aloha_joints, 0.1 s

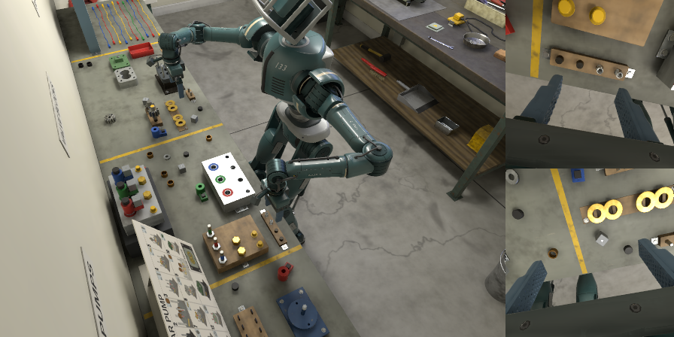R joints 77 49 -59 106 -93 112 -126, 443 -240 230, 0 0 -100, 0 -100 0, 110. L joints 126 92 -131 115 88 -87 24, 341 435 131, -1 -1 -100, 0 -100 1, 63. Torso joints 442. Base. Camera 729 1041 1160, -30 -59 -75, -90 44 1
[2.202, 1.605, -2.282, 2.009, 1.535, -1.513, 0.416, 0.58, 1.337, 0.857, -1.035, 1.845, -1.629, 1.958, -2.204, 1.00, 0.442, 0.000, 0.000, 0.000]

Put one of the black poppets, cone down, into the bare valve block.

[2.101, 1.608, -2.335, 1.972, 1.472, -1.370, 0.385, 0.25, 1.337, 0.857, -1.035, 1.845, -1.629, 1.958, -2.203, 1.00, 0.442, 0.000, 0.000, 0.000]
